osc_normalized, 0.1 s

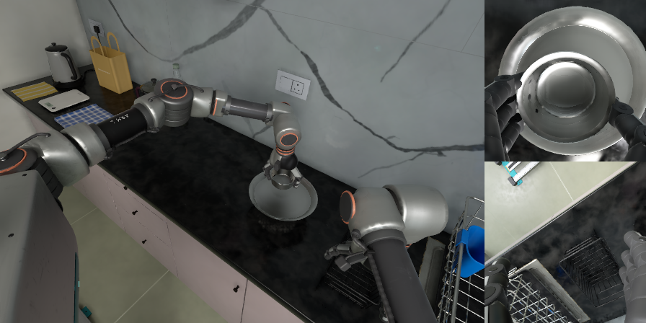R 648 -103 272, 0 0 -100, 0 100 0, 126, tips 0 -75 145, 23 74 147, 0 74 147, -23 74 147. L 733 325 153, 17 11 -98, 50 -86 -1, 84, tips 0 54 145, 23 -46 146, 0 -48 146, -23 -40 146. Camera 286 -232 817, 34 68 -65, 91 -40 6

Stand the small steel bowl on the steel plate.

[0.000, 0.000, 0.000, 0.000, 0.000, 0.000, -1.00, 0.000, 0.000, 0.000, 0.000, 0.000, 0.000, 0.000, 0.000, 0.000, 0.000, 0.000, 0.000, 0.009, -0.042, -0.071, 0.000, 0.000, 0.000, -0.10, 0.000, 0.000, 0.000, 0.000, 0.000, 0.000, 0.000, 0.000, 0.000, 0.000, 0.000, 0.000]
